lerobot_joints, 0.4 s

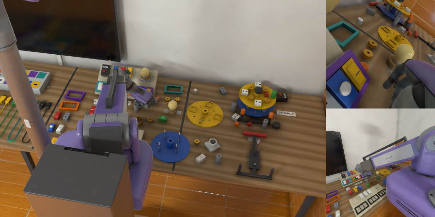R joints -15 65 118 -41 -76 122, 611 22 17, 11 -4 -99, -1 -100 4, 33, tips 15 12 110, 15 83 111, 6 37 87, -9 32 78, -18 32 70. Torso joints 702. Base. Camera -623 -305 1312, 68 13 -72, 19 -98 0
{"j1.pos": -15.0, "j2.pos": 65.2, "j3.pos": 117.9, "j4.pos": -40.8, "j5.pos": -75.6, "j6.pos": 121.7, "grip.pos": 35, "thumb_x.pos": 15.2, "thumb_y.pos": 12.1, "thumb_z.pos": 109.6, "index_x.pos": 15.4, "index_y.pos": 83.2, "index_z.pos": 110.9, "middle_x.pos": 6.2, "middle_y.pos": 36.5, "middle_z.pos": 86.8, "ring_x.pos": -8.5, "ring_y.pos": 31.5, "ring_z.pos": 77.8, "little_x.pos": -18.1, "little_y.pos": 31.9, "little_z.pos": 70.1, "t1.pos": 701.8, "forward.pos": 0.0, "left.pos": 0.0, "turn_left.pos": 0.0}

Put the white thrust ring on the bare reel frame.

{"j1.pos": -15.0, "j2.pos": 64.2, "j3.pos": 123.5, "j4.pos": -41.1, "j5.pos": -75.4, "j6.pos": 122.1, "grip.pos": 35, "thumb_x.pos": 15.3, "thumb_y.pos": 12.6, "thumb_z.pos": 109.4, "index_x.pos": 15.6, "index_y.pos": 82.6, "index_z.pos": 110.3, "middle_x.pos": 6.2, "middle_y.pos": 36.6, "middle_z.pos": 87.0, "ring_x.pos": -8.6, "ring_y.pos": 31.0, "ring_z.pos": 77.1, "little_x.pos": -17.8, "little_y.pos": 32.0, "little_z.pos": 70.0, "t1.pos": 701.7, "forward.pos": 0.0, "left.pos": 0.0, "turn_left.pos": 0.0}
